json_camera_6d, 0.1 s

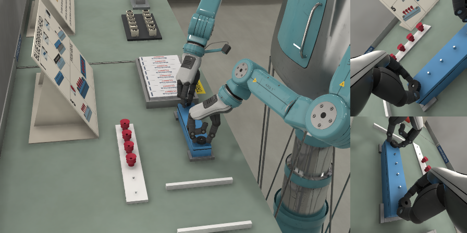R 36 -46 1454, -3 84 54, -47 47 -75, 11, tips 16 29 124, 16 65 125, 6 45 62. L 71 58 1296, -3 84 54, 100 -2 8, 10, tips 14 -29 124, 16 -65 125, 6 -43 70. Base. Camera 805, 3 -84 -54
{"right": {"position": [0.036, -0.046, 1.454], "rotation": [0.884, 0.275, -0.378, -0.467, 0.470, -0.749], "gripper": 0.011, "thumb": [0.016, 0.029, 0.124], "index": [0.016, 0.065, 0.125], "middle": [0.006, 0.045, 0.062]}, "left": {"position": [0.071, 0.058, 1.296], "rotation": [-0.078, -0.537, 0.840, 0.997, -0.016, 0.082], "gripper": 0.010, "thumb": [0.014, -0.029, 0.124], "index": [0.016, -0.065, 0.125], "middle": [0.006, -0.043, 0.070]}, "base": [0.000, 0.000, 0.000]}

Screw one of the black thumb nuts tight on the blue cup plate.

{"right": {"position": [0.036, -0.046, 1.454], "rotation": [0.884, 0.274, -0.378, -0.466, 0.470, -0.749], "gripper": 0.000, "thumb": [0.016, 0.040, 0.121], "index": [0.017, 0.052, 0.121], "middle": [0.006, 0.045, 0.062]}, "left": {"position": [0.071, 0.058, 1.297], "rotation": [-0.076, -0.537, 0.840, 0.997, -0.016, 0.080], "gripper": 0.000, "thumb": [0.010, -0.047, 0.120], "index": [0.022, -0.048, 0.120], "middle": [0.006, -0.043, 0.070]}, "base": [0.000, 0.000, 0.000]}
